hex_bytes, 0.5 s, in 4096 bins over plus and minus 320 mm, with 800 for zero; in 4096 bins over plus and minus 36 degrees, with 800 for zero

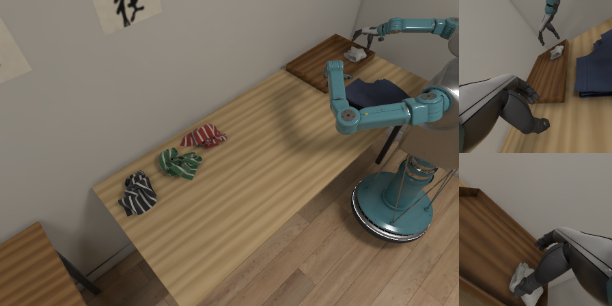R 761 1071 1684, -14 98 15, -64 -21 74, 92, tips 15 -7 125, 21 100 126, 4 100 126. L 490 1052 1325, 3 99 17, -13 17 -98, 46, tips 15 -17 124, 21 -77 125, 4 -77 125. Base. Camera 1223, -1 78 63, 100 2 0

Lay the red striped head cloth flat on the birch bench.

8008008008008008000C48008008008008008008008008008008008008008008008628008008008008008008008008007D3A947B7
